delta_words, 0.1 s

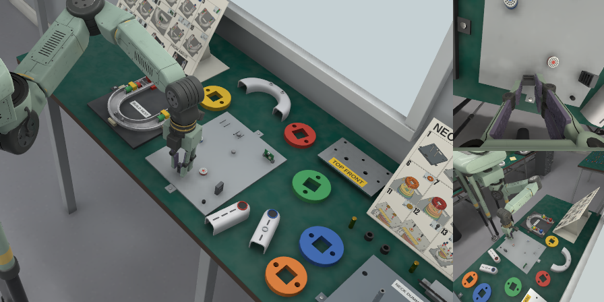R -14 1053 932, 0 100 0, 86 0 -52, 23. Base. Camera 1093, 7 73 68, 99 -10 0

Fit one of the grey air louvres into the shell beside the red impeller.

R right 0 close 8 B500500500
